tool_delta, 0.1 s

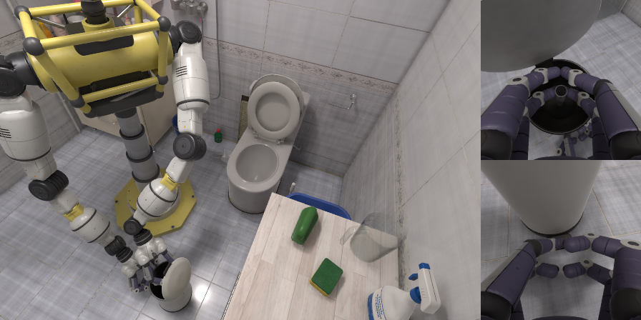R -409 1667 455, 60 71 -38, -53 -1 -85, 0, tips 1 -1 234, 29 18 173, -29 18 173, -29 -18 173. L -281 1399 400, 47 69 -55, -77 1 -64, 0, tips 29 10 234, 29 -13 234, -29 -25 234, -29 27 234. Camera 1701, 5 75 66, 100 -6 0

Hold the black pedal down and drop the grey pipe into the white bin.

R499496502501500500501t498491503i500501501m500500500r500500500 L495497512499496500500t500502499i500499499m500502499r500497499
